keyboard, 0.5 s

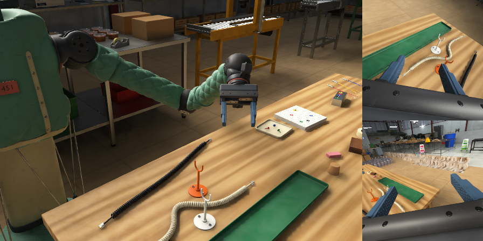R -340 272 320, 99 7 -14, -13 -12 -98, 110. L 165 402 771, -10 51 -86, -99 4 13, 70. Camera 584, 0 46 89, 100 0 0

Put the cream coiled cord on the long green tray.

R> s1 L> d6 f91 s62 i7 e3 j1
